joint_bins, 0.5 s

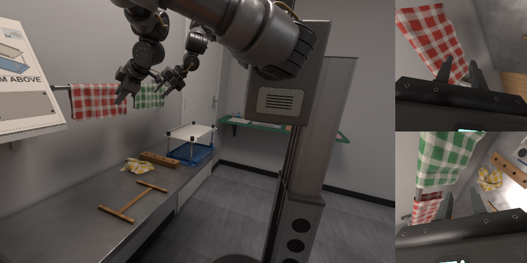R joints 123 13 -118 133 -70 -29 85, 529 -127 394, 69 5 -73, -60 -52 -60, 34. L joints 110 32 -105 127 -63 -33 39, 571 137 396, 68 -24 -69, -36 71 -61, 35. Torso joints 868. Base. Camera 151 754 487, 19 -94 -28, -97 -22 7

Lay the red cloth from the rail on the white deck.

133 86 108 104 127 95 211 87 112 154 137 119 159 96 134 88 128 128 128 128
